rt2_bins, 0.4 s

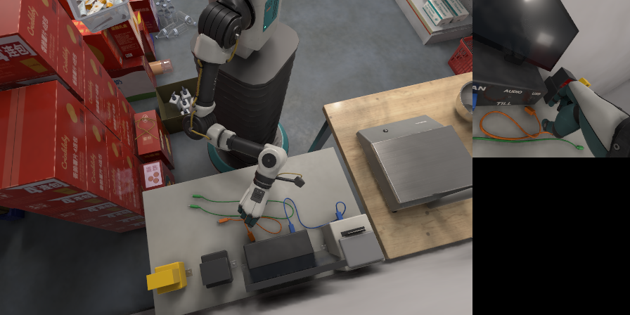R 360 -521 951, 4 -34 -94, 19 -92 34, 18, tips 15 24 124, 15 69 126, 6 44 75, -10 41 66, -22 39 59. Base. Camera 412 -649 1844, -23 29 -93, 82 58 -3

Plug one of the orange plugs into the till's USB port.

0 128 124 125 142 85 93 208 128 128 128 128 128 128 128 128 128 128 128 128 128 128 128 128 128 128
